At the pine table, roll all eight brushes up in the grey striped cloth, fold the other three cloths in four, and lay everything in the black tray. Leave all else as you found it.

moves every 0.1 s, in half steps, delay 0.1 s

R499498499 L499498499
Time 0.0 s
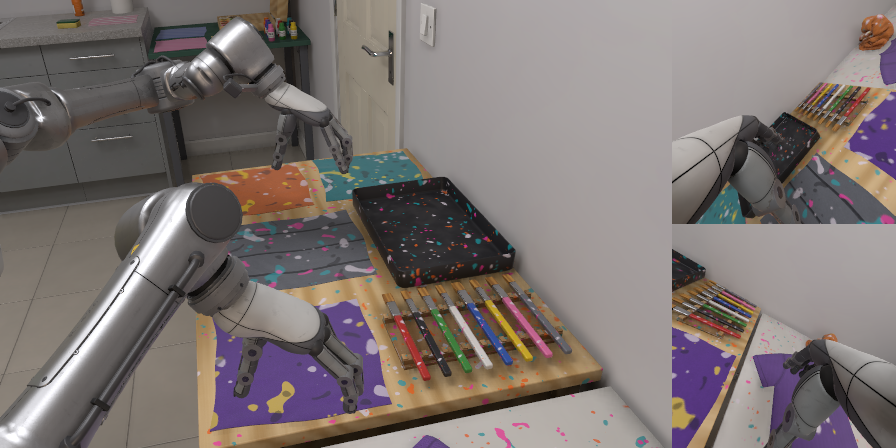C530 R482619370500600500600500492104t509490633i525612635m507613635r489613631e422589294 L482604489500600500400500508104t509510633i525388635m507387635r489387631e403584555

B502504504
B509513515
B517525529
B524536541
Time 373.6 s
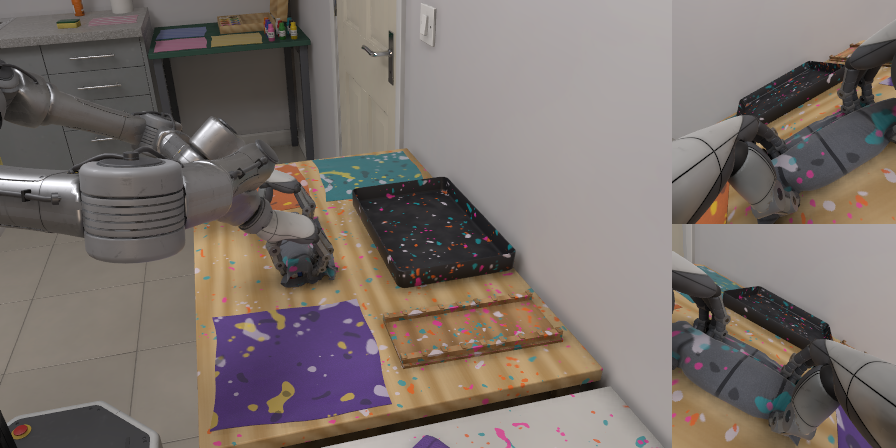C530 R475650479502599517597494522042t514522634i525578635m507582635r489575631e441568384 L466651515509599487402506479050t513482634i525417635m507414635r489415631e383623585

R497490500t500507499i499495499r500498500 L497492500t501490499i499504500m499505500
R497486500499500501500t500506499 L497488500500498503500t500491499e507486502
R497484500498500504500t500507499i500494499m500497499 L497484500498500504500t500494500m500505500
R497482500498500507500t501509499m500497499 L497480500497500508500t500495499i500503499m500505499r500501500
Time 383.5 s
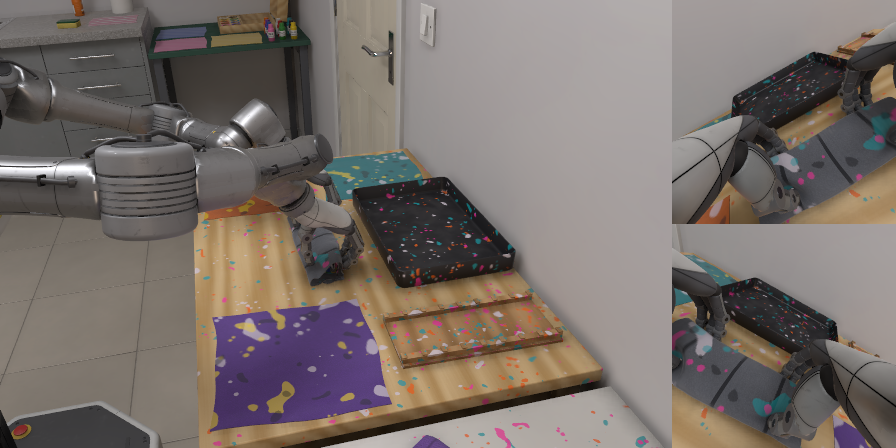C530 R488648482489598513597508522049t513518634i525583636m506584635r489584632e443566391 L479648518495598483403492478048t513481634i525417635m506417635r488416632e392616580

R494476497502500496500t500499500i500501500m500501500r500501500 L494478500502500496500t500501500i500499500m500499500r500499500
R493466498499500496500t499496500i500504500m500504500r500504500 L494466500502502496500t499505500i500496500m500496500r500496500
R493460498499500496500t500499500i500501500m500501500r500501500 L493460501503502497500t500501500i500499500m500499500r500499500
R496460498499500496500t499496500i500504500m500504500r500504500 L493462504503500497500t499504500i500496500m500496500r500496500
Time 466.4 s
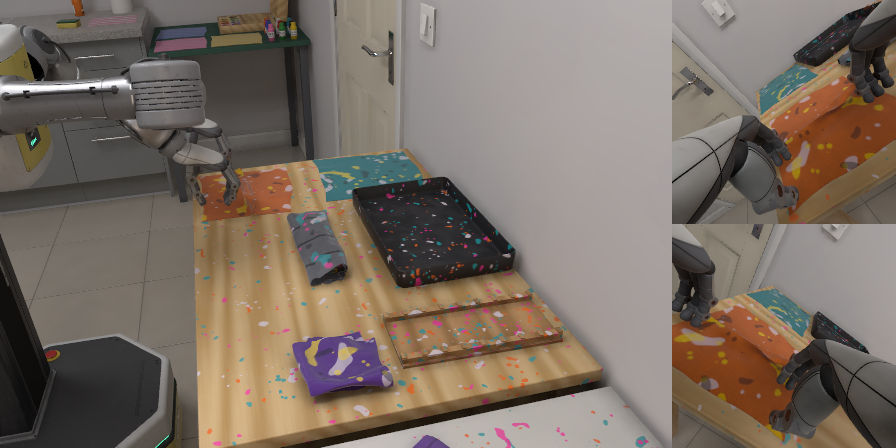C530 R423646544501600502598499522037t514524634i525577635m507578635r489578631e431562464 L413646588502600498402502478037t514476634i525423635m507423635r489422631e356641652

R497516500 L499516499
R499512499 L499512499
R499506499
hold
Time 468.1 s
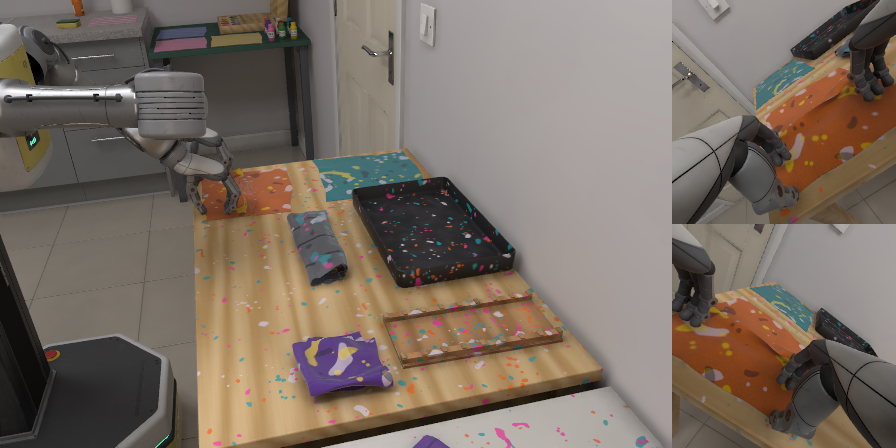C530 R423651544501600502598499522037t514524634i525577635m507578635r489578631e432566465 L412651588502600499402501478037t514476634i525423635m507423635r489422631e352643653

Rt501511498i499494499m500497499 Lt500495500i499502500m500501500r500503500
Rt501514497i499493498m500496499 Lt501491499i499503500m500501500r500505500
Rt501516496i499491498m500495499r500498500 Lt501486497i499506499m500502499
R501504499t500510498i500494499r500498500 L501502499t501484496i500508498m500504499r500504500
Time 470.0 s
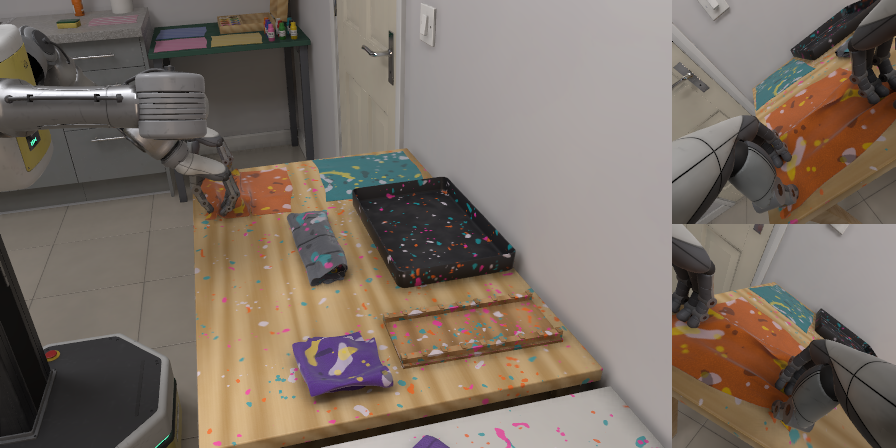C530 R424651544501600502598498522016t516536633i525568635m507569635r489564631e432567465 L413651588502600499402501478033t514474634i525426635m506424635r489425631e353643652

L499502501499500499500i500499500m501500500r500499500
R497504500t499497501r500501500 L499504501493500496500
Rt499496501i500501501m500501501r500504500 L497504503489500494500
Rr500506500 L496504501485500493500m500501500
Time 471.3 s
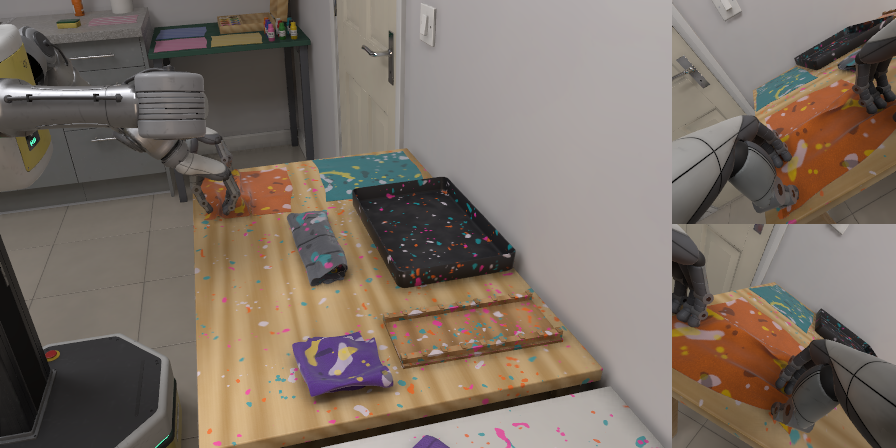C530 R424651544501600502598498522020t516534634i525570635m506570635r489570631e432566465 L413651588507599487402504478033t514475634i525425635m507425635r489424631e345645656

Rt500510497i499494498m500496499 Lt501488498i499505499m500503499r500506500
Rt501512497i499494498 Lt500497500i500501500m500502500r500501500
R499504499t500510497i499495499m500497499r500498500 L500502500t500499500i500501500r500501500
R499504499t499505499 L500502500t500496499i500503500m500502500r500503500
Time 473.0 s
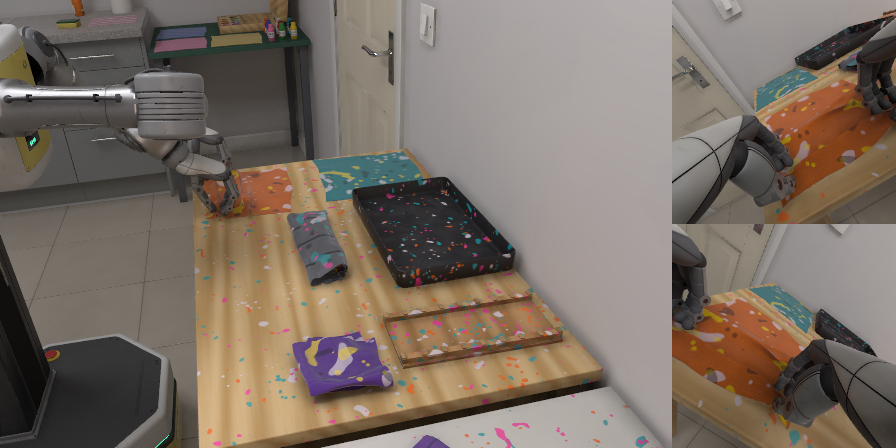C530 R424652544502600502598498522007t517541633i524564634m506565634r489563632e432567465 L414651588508599487402505478010t517461632i524436634m507432634r489435632e344645656

R499506499t500508498i499495499m500497500 L500504500t500490497i500505499m500503500
R499506499t501512496i499493498m500497499 Lt500488496i500507498m500504499
Rt501513495i499493498m500497499 L500504500t500487495i499508497m500505499r500501500
Rt500511496i499493498r500499500 Lt500487494i499509497r500502500
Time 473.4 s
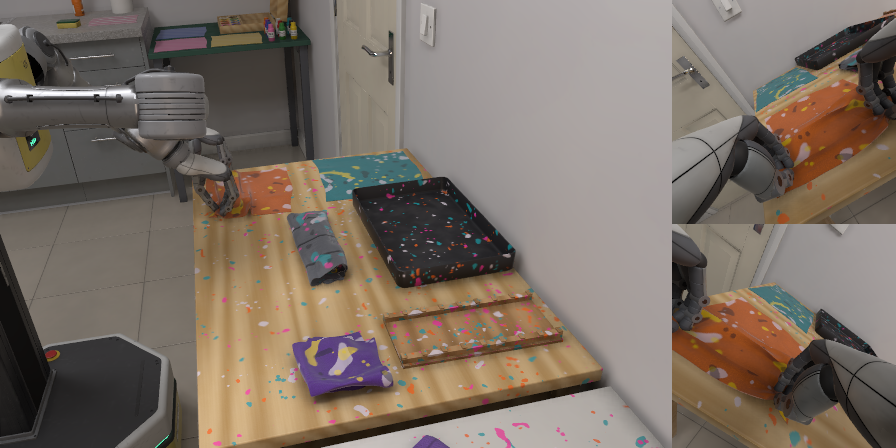C530 R424652544502600502598498522000t518546632i524561634m506561634r489560631e432567465 L414652588508599487402505478000t518454631i525439634m507435633r489437631e344645656

R499506499t500512495i499492497m500497499 L500504500t501485493i498511496m500505499r500502500
Rt501513494 Lt501484493i498512496r500502500
R500506497t501516493i499490496m500496499r500499500 L500504500t501484493m499505499r500502500
Rt501518492i499489496 Lt501482492i498514495r500502500
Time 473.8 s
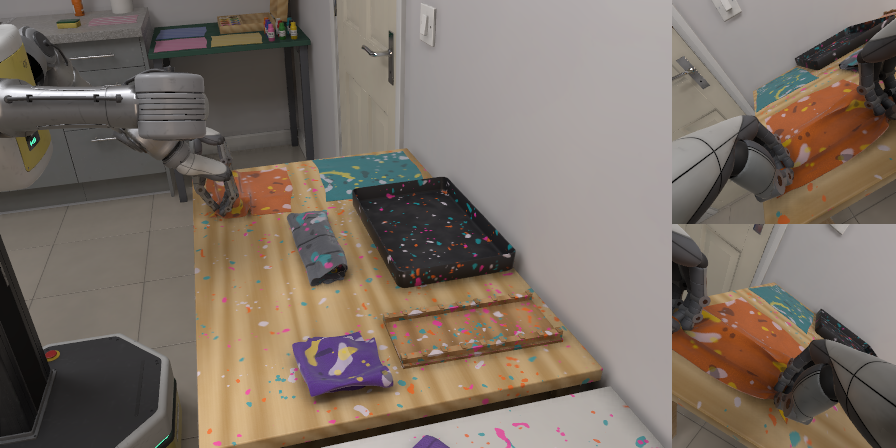C530 R425652544502600502598498522000t518546632i524561634m506560633r489559631e432567465 L414652588508599487402505478000t518453631i524439634m507438633r489439631e345644656

R501506499t501519492i498488496m500496499 Lt501481492m500505499r500502500
Rt502520491r500499500 L500504500t501481492i498515495r500502500
Rt502521490i498487495m500495498 Lt501481491i498515494r500502500
Rt502522490r500498500 Lt502480491i498516494m500505498r500502500
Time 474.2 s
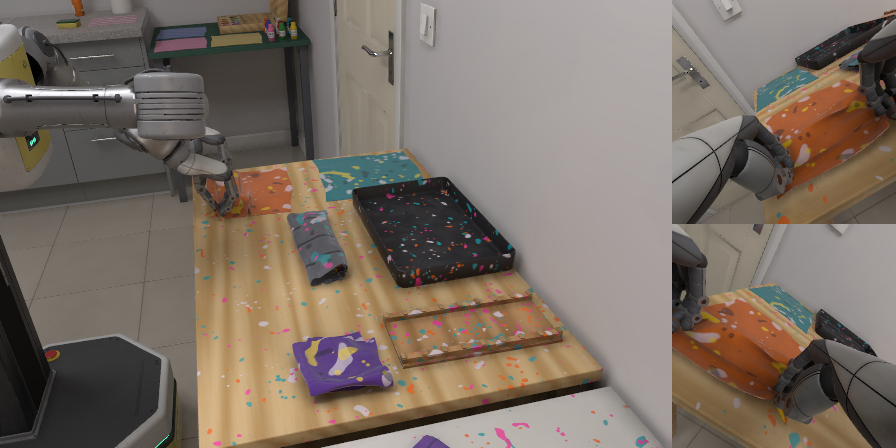C530 R425652544502600503598498522000t518547632i524560634m507559633r489558631e432567465 L415651589508599487403505478000t518453631i524439635m507439633r489441631e345644656

Rt502522490r500499500 Lt502480490m499505498
Rt502522490m499495498 Lt502480491
Rt502522490i497486495r500499500 Lt502480491r500501500
Rt502522490 L499504499t502480491
Rt502522490m500495498 Lt502480490i496516493m500506498
Rt502523489m500495498 Lt502480490
Rt502523489i498486494 Lt502480490r500501500
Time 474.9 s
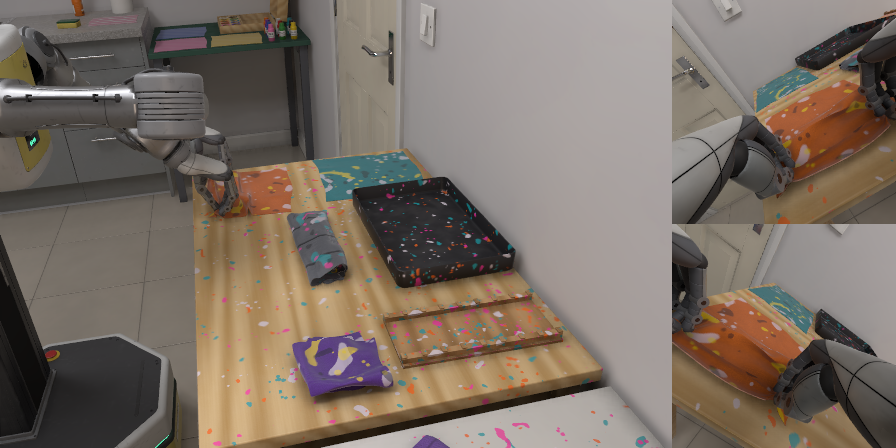C530 R425652544502600503598498522000t518547632i524560635m506558633r489556632e432567465 L415651588508599487403505478000t518452631i525440635m506440633r489443631e345644656

Rt502523489m500495498r500499500 Lt502480490
R499506499t502523489 Lt502480490
R499502499t502523489 L500500500t502480490
R499496499499500499500t502523489 L500494500500500503500t502480490
R500486500t502523489 L501484499t502480490
R500476500500500497500t502523489i497485494 L503474500500500503500t501483492i497515494m500505498
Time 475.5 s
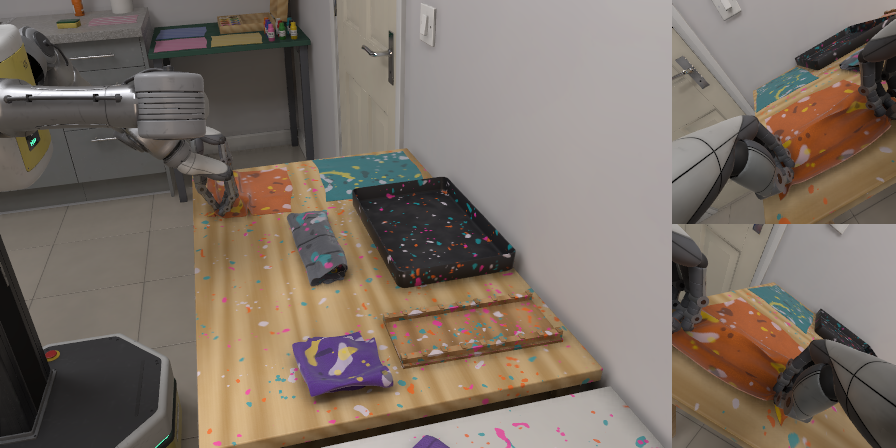C530 R425651544502600502598498522000t518547632i525560635m506558634r489555632e432566465 L415651589507599487402504478000t518452631i525439635m506440633r489444631e345644656

R503466500t502523489 L506464500t500491497i498510497m500502500
R508458500t502522490m499494498 L508458500t500495498i499508497m500501500
R513448502t502522490 L513448502t500494498
R517440503t502523489r500499500 L517442503t500493498i498509497r500501500e541490480
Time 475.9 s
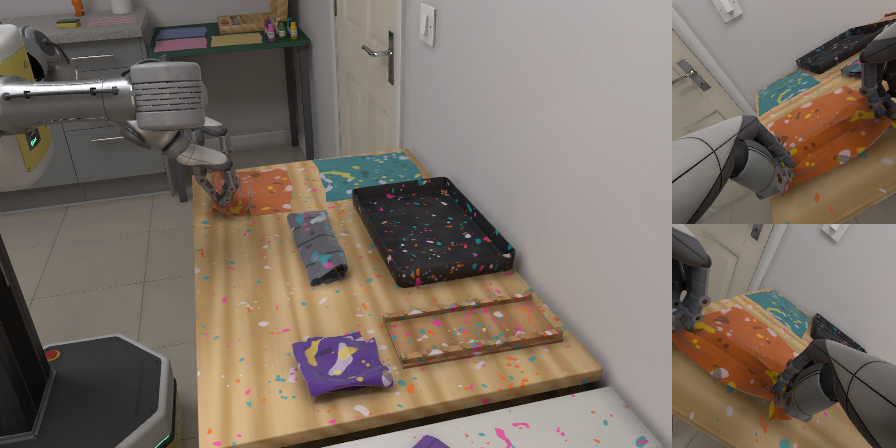C530 R426645544503600502598497522000t518548632i526560635m506558634r489555632e431562464 L416645589506599487402503478000t518453632i525440636m506441634r489444631e351642655

R517436503t502523489i496484493m500494497 L517436503t500493498e545496466
R517434503t502523489 L518434502t500493498
R515432505t502523489 L516444502t500493498e547468497
R514432503t502523489 L510468502t500493498e527472508
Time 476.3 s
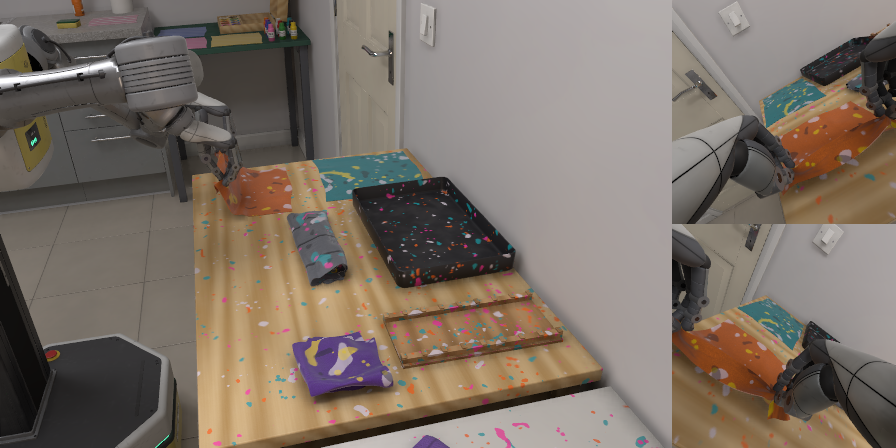C530 R430632545503600502598497522000t518549632i525560635m506557634r489555632e429552461 L420632590506599487402503478000t518453632i525440636m506440634r489445631e361639650

R507456502t502523489 Lt500493498m500502500
Rt502523489 L497498500t500493497
Rt502523489 Lt500493497
Rt502523489 Lt500492497i499510497m500503499r500501500
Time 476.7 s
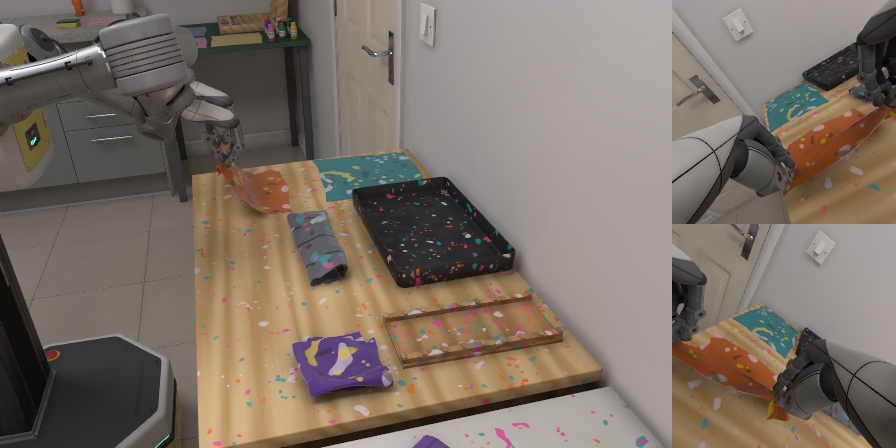C530 R432623546503600502598497522000t518549632i525560635m506557634r489554631e427546459 L422628590506599487402503478000t518453633i525439636m506440635r489445631e364636651

Rt502523489m500493497 Lt500492497
Rt502523489r500499500 Lt500492497
Rt502523489 Lt500491497
Rt502523489i496483493 Lt500491497
Rt502523489 Lt500491497
Rt502523489i497482493 Lt500491497
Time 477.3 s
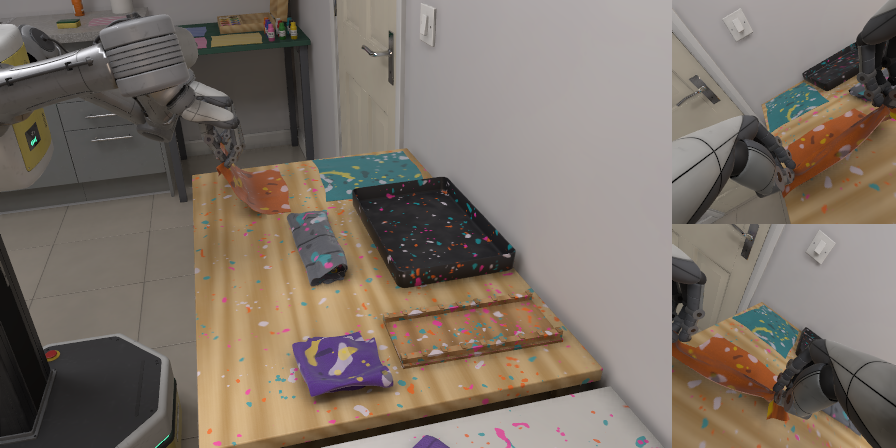C530 R432623546503600502598497522000t518549633i525561635m506557634r489554632e427546459 L422628590506599487402503478000t518453633i526441636m506441635r489446631e364636651

Rt502523488 Lt500491497
Rt502523488 Lt500491497r500501500
Rt502524488r500499500 Lt500491497i498510497m500503499
Rt502524488m500492496 Lt500491497
R503498500t502524488 L503494500t500491497
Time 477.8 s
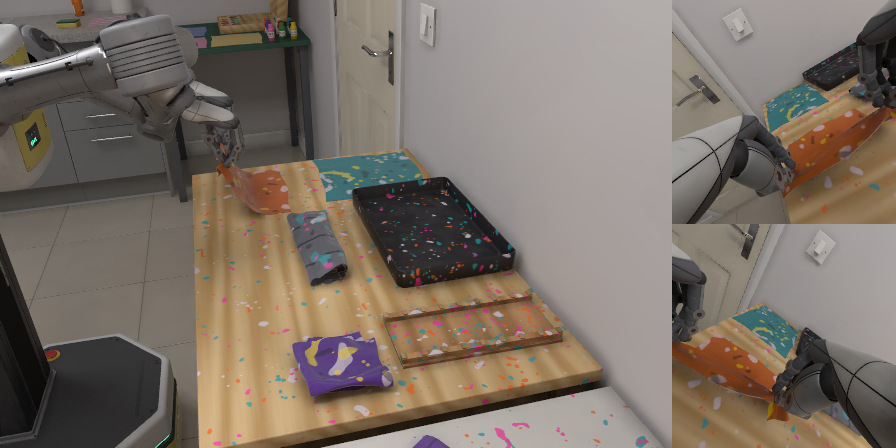C530 R432623546503600502598497522000t518549633i526559636m506557635r489553632e427546459 L422628590506599487402503478000t518453633i526440636m506441635r489446631e364636651

R510494502500500503500t502524488 L510488502499500501500t501490496i497510496m500503499
R518490505t502524488 L520480503500500503500t501490496r500501501e521480505
R528486506498500504500t502524488 L530472505498500504500t501490496e529462513
R531482506500500506500t502524488 L532464508498500504500t501490496e533446523
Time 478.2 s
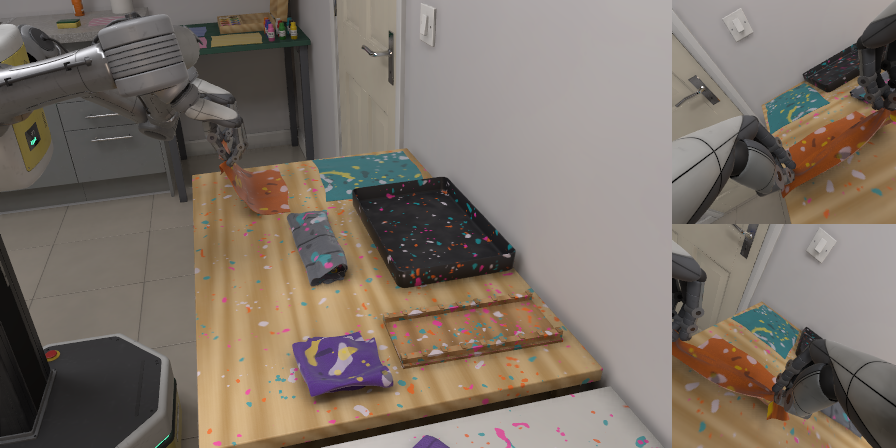C530 R434622546502600502598498522000t518549633i526559636m507557635r489553631e427546459 L424626590505599487402502478000t518453633i525441636m506442635r489447631e366634651

R527480505500500506500t502524488 L528458506498500504500t501490496e532438528
R517472503t502524488 L518454505t501488496i498511496m500504499e531434526
R510460502t502524488 L511448503500500503500t501490496i498510496e529428528
R506448500501500501500t502524488 L507440502t501490496e528422529
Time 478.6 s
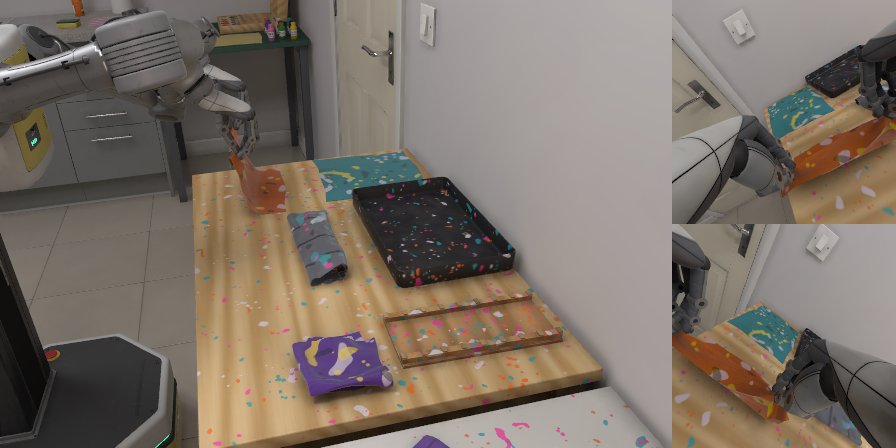C530 R440618548498600501598502522000t518549633i526559636m507557635r489553631e426544458 L430618592501599486402498478000t518454633i525441636m506442635r489448632e373621656

R504436502500500503500t502524488 L503432500t501488496i497511496m500504498e525408532
R503432500t502524488 L503432500t501489496i498510496m500503498e519402534
R501432501t502524488 L501434501499500501500t501488496i497511496e512396536
R500440500t502524488 L501442501t501485494i497513495m500505498e506412527
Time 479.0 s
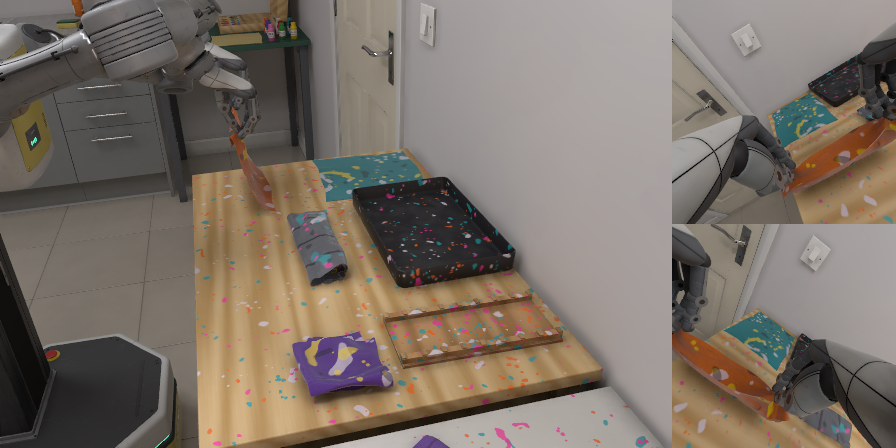C530 R442606548497600501598503522000t518549633i526559636m507557635r489553631e424538456 L432605592500599486402497478000t518453633i526441636m506442635r489448632e378603663

R500456500t502524488 L500456500t502482492i497514494m500506497e502440517
R500472500t502524488 L499474499t501484494m500505498e501466507
Rt502524488 Lt501490496i497510496m500503498
Rt502524488 Lt501490496
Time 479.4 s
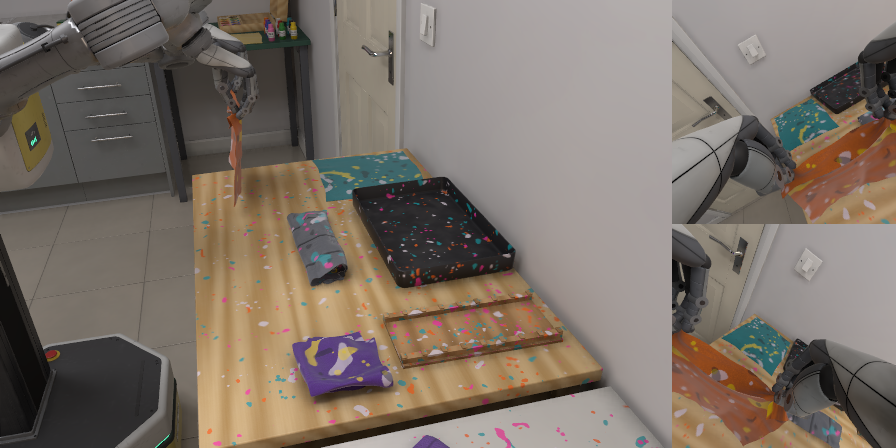C530 R442596548497600501598503522000t518549633i526559636m507557635r489553631e422534455 L432596592500599486402497478000t518453633i526442636m507442635r489448632e379588667

R497498500499500501500t502524488 Lt501490496
Rt502524488 Lt501490496
Rt502524488 Lt501490496i498511496
Rt502524488 Lt501490496
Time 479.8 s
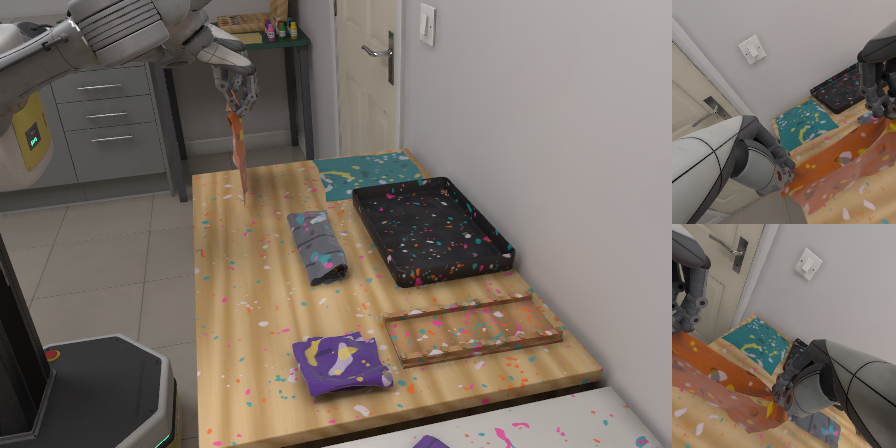C530 R442596548496600500598504522000t518549633i526559636m507557635r489553631e422533455 L432596592500599486402497478000t518453633i525440636m507441635r489448632e379588667

Rt502524488 Lt501490496
Rt502524488 Lt501490496
Rt502524488 Lt501490496
Rt502524488 Lt501490496
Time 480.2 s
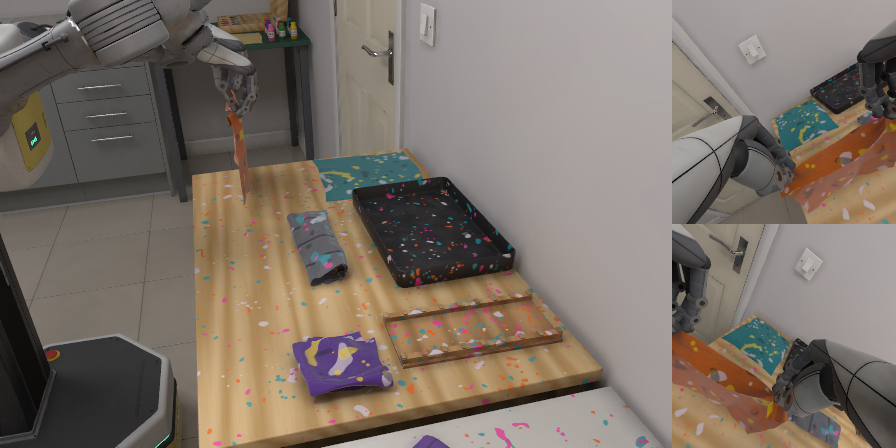C530 R442596548496600500598504522000t518549633i526559636m507557635r489553631e422533455 L432596592500599486402497479000t518453633i525441636m507441635r489448632e379588667

Rt502524488 Lt501490496
Rt502524488 Lt501489496m500504499
Rt502524488 Lt501490496
Rt502524488 Lt501490496
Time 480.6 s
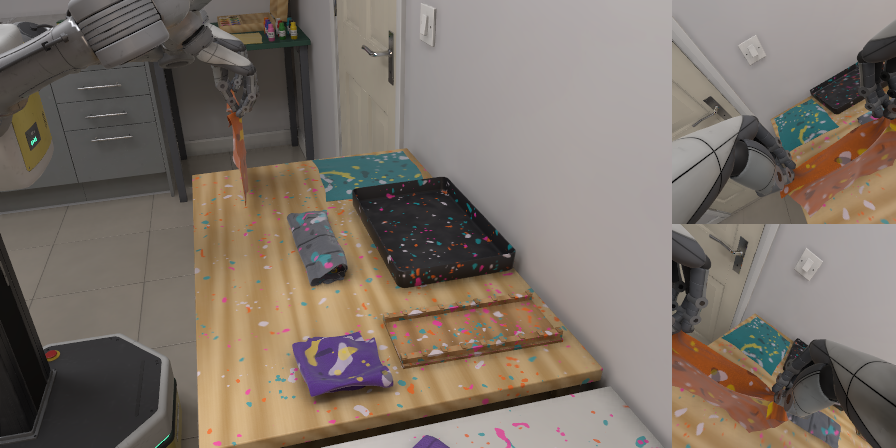C530 R442596548496600500598504522000t518549633i526559636m507557635r489553631e422533455 L432596592500599486402497479000t518453633i525441636m507442635r489448632e379588667

Rt502524488 Lt501490496
Rt502524488 Lt501489496
Rt502524488 Lt501489496
Rt502524488 Lt501489496
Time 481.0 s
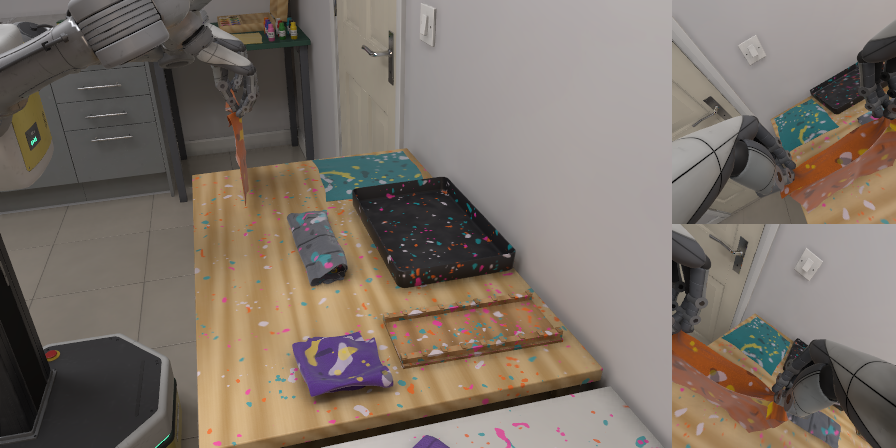C530 R442596548496600500598504522000t518549633i526559636m507557635r489553631e422533455 L432596592500599486402497479000t518454633i525441636m507442635r489448632e379588667

Rt502524488 Lt501489496
Rt502524488 Lt501489496
Rt502524488 Lt501489496
Rt502524488 Lt501489496
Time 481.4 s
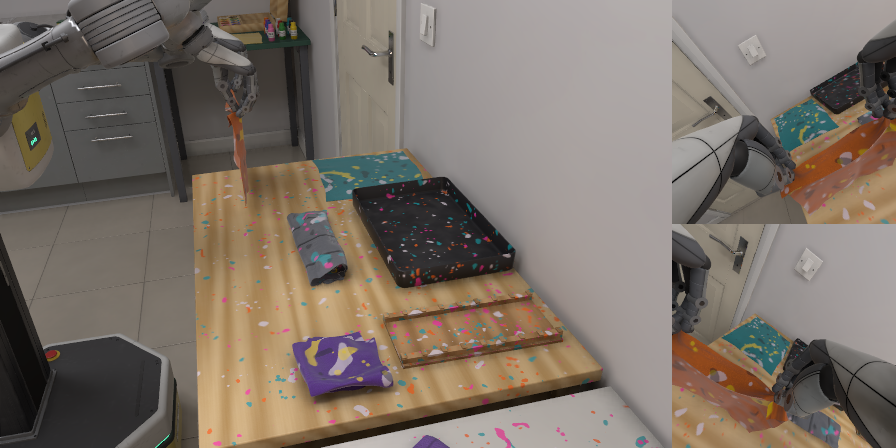C530 R442596548496600500598504522000t518549633i526559636m507557635r489553631e422533455 L432596592500599486402497479000t518454633i525441636m507442635r489448632e379588667

R501502499t502524488 L501502501t501489496
R504508499t502524488 L507506502t501489496e494492508
R511514500t502524488 L513512502t501489496e490482515
R516518502t502524488 L517518503t501489496e488476517
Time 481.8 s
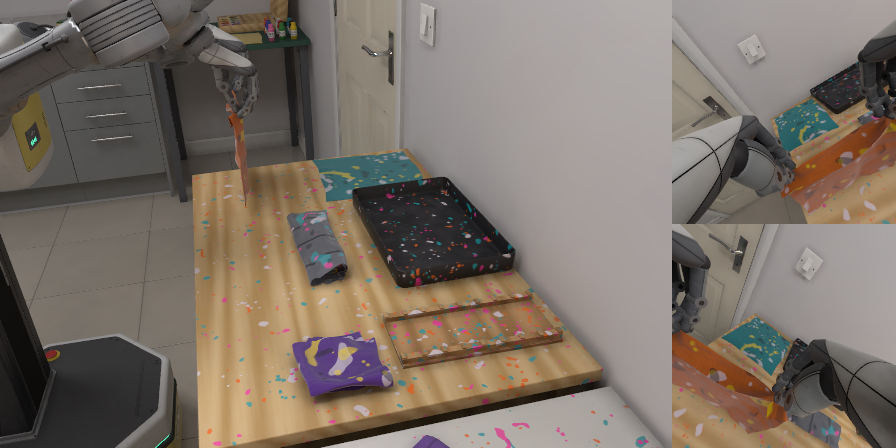C530 R443597548496600500598504522000t518549633i526559636m507557635r489553631e422534455 L433597592500599486402496479000t518454633i525441636m507442635r489448632e379587668

R524524505t502524488 L522524506t501487495i498511496e488480514
R531530506t502524488 L531530509500498500500t501484494i497513495m499505498e493494507
R541536508501500501500t502524488 L541536508499500501500t502481492i497514494m499506497
R548544507t502524488 L548542510499500501500t501484494i497513495m500505498
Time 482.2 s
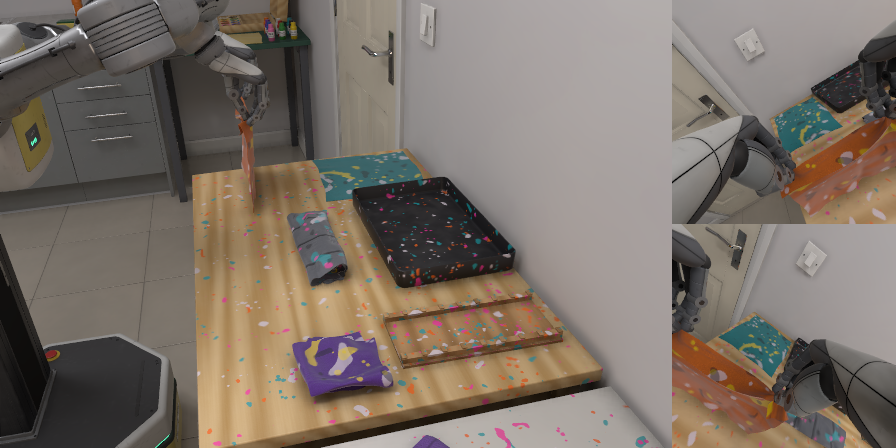C530 R448602549496600500597504522000t518549633i526559636m507557635r489553631e424537457 L438602594499599486402496478000t518453633i526442636m507442635r489448632e377583670

R551546510t502524488 L551546510t502482492i497515494m500506497
R551546510500500500500t502524488 L551546510500500500500t501485494i497513495m500505498
R548546510t502524488 L548546510t502482492i496515494m500506497
R545548509t502524488 L545546509t502479490i496516493m500507496
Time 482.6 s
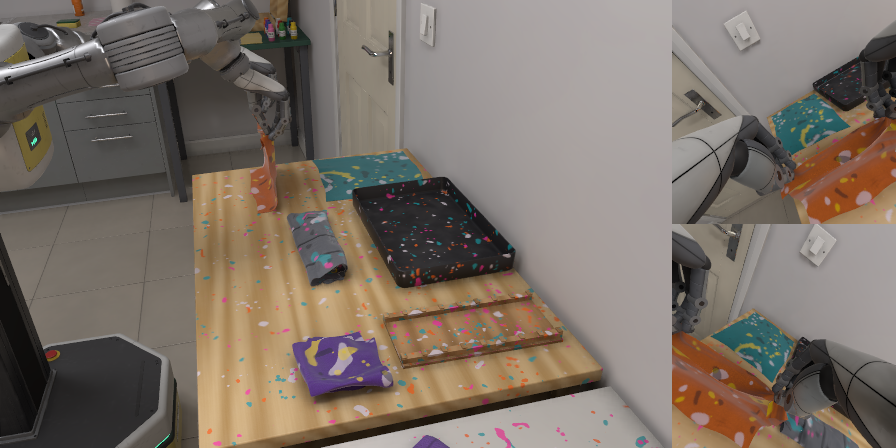C530 R459612552494600500597505522000t518549633i526559636m507557635r489553631e427544460 L449612596498599485403494478000t518453633i526442636m506442635r489448632e377589669

R547548508t502524488 L545550509t502476489i495518492m499508496e505544482
R547550508t502524488 L546550511t503475488i495519491
R545548507502502496500t502524488 L544550508500500497500t503475488
R539544507t502524488 L539544507t503475488m500508496
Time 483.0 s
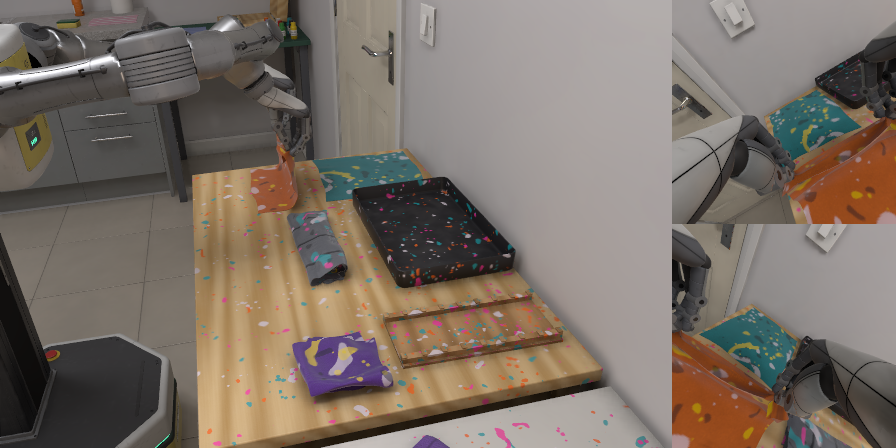C530 R469622554494600500597506522000t518549633i526559636m507557635r489553631e430552464 L459622599497599485403494479000t518452633i524440637m506442635r489448632e379596665

R530534505t502524488 L530534505502498496500t503475488
R520522503t502524488 L521522505t503475488
R510510502t502524488 L510512502500500497500t502476488
Rt502524488 Lt501484493i498516494m500505497
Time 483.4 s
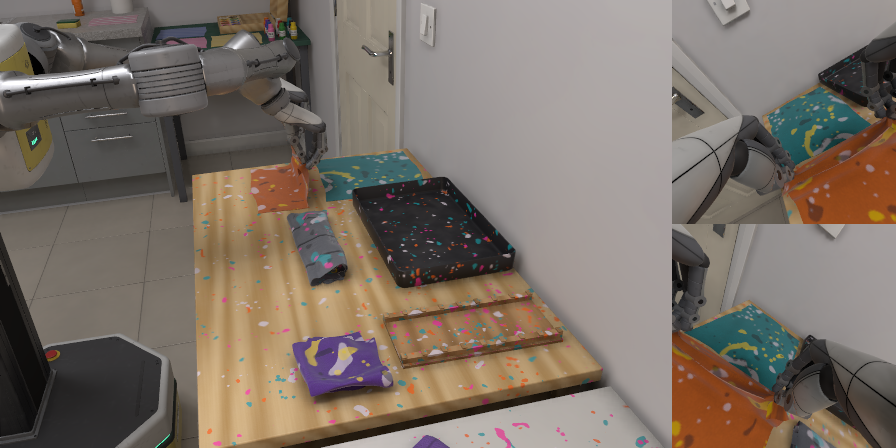C530 R476630555495600501598504521000t518549633i526559636m507557635r489553631e431557467 L467630600499599486403496478000t518452633i524440637m506442635r489448632e380600663

Rt502524488 Lt500491497i499512496m500503499
Rt502524488 Lt500491497
Rt502524488 Lt501490496r500501500
Rt502524488 Lt501490496m500504498
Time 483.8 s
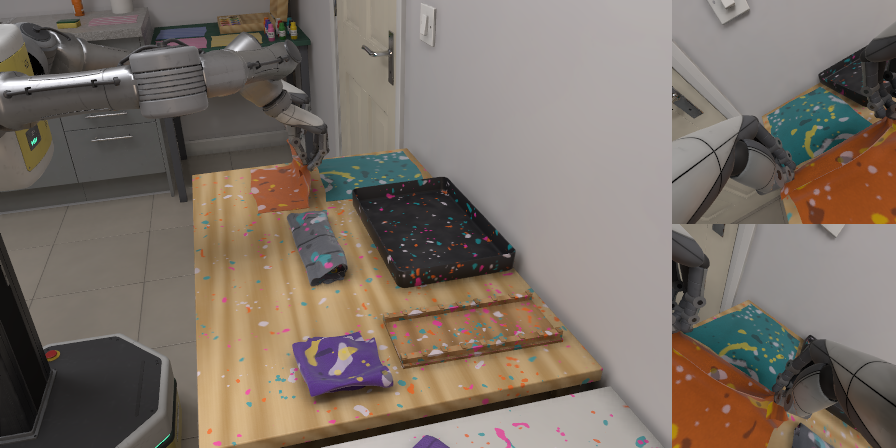C530 R477631556496600501598504521000t518549633i526559636m507557635r489553631e431558467 L467631600500599486402496478000t518452633i525442636m506442635r489448632e379601663

Rt502524488 Lt501489496
R499496499t502524488 Lt501489496
Rt502524488 Lt501489496
Rt502524488 Lt501489496
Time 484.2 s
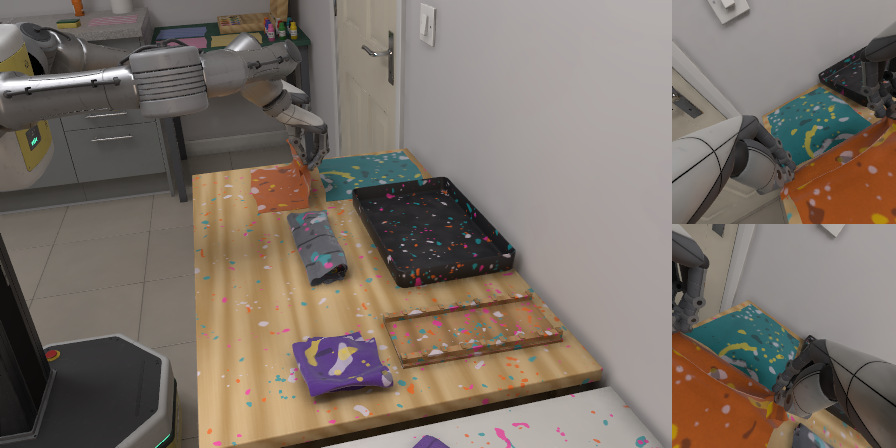C530 R477631556496600501598504521000t518549633i526559636m507557635r489553631e431558467 L467631600500599486402496478000t518452633i526442636m506443635r489449632e379601663

Rt502524488 Lt501489496
Rt502524488 Lt501489496
R496500498t502524488 L496498498t501489496
R489504497t502524488 L492502497t501489496
R479508495499498501500t502524488 L486508497500500503500t501489496
R469514494498498504500t502524488 L476514495498500504500t501489496
R462518492500500506500t502524488 L469518494500500506500t501489496
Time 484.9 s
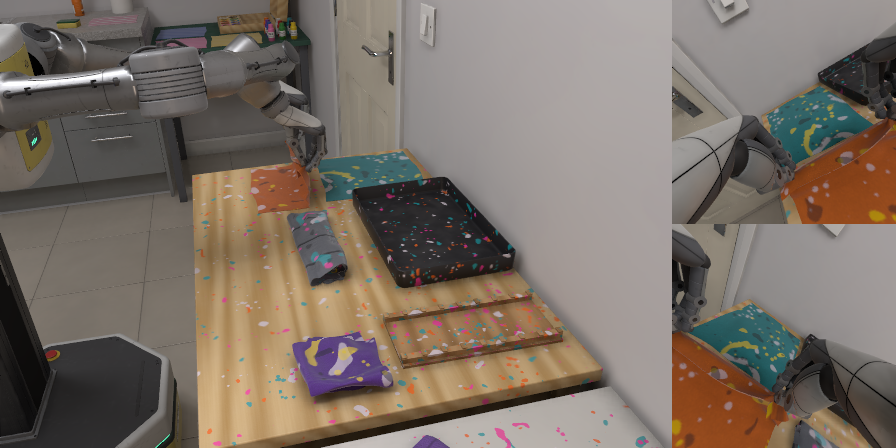C530 R474632555495600500597505522000t518549633i526559636m507557635r489553631e431558466 L465632600498599485403495478000t518452634i526442636m506442635r489449632e378602663

R458522491500500506500t502524488 L466520494500500506500t501489496
R456520489500500506500t502524488 L465520492498500507500t501489496
R458520491498500507500t502524488 L463520491498500507500t501489496
R458520491497500506500t502524488 L462520492498500507500t501489496
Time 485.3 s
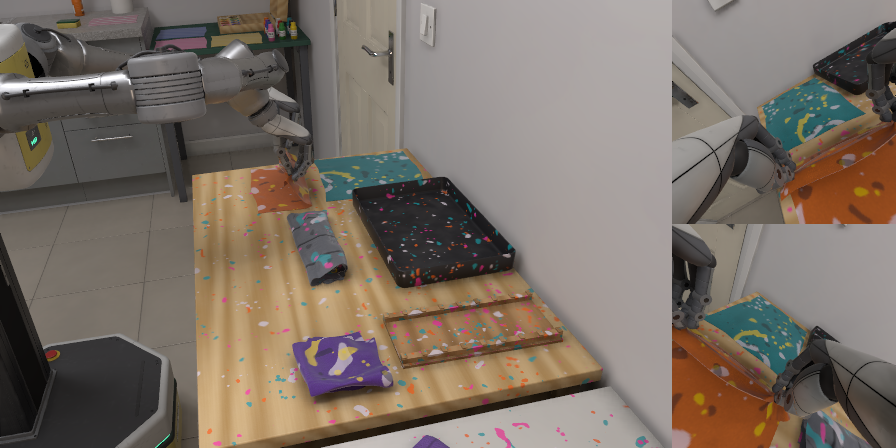C530 R467636553492600500597508522000t518549633i526559636m507557635r489553631e431559464 L459636598495599485403492478000t518452634i526442636m506442636r489449632e376604664

R458520491497500506500t502524488 L459518492t501489496
R462518492498500507500t502524488 L462518492498500504500t501489496e489508508
R469518494t502524488 L469520494500500506500t501489496
R479520495t502524488 L479518495t501489496
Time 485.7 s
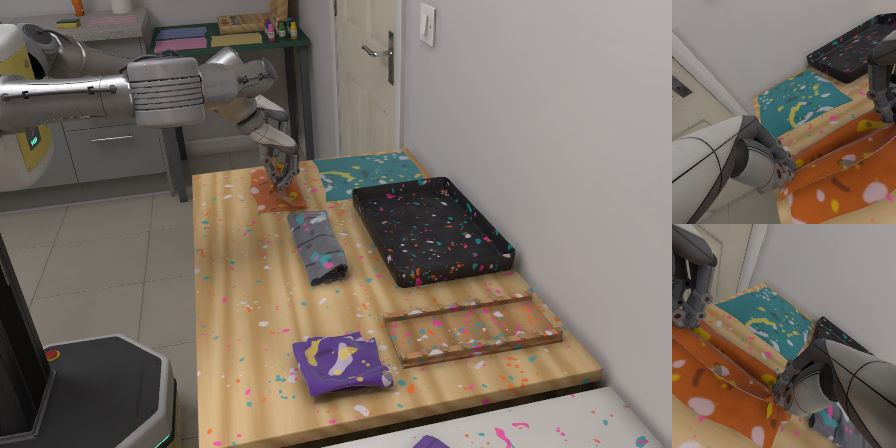C530 R458641551487599499597513522000t518549633i526559636m507557635r489553631e431561463 L451641597491598484403488478000t518452634i526442636m506442636r489449632e373607666

R489520497t502524488 L489520497t501489496
R496522498t502524488 L494522497t501489496
R497522500500500497500t502524488 L496524498500500497500t501489496
R497520500502500496500t502524488 L497520500500500494500t501489496
